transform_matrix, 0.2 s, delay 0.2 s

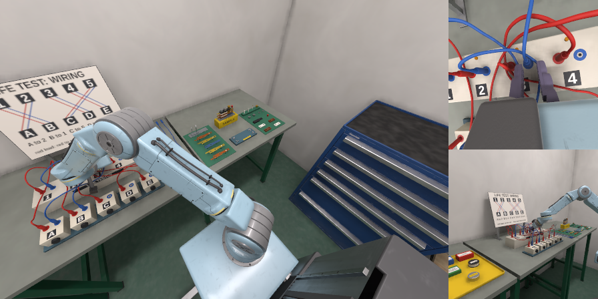R 661 367 951, 72 0 -69, -1 -100 0, 21. Base. Camera 4 137 1498, 54 -40 -74, -60 -80 0
matrix: 0.694 -0.008 0.720 0.661 -0.007 -1.000 -0.004 0.367 0.720 -0.002 -0.694 0.951; gripper: 0.021
base: 0.000 0.000 0.000

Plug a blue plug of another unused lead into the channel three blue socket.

matrix: 0.695 -0.008 0.719 0.647 -0.007 -1.000 -0.005 0.369 0.719 -0.001 -0.695 1.031
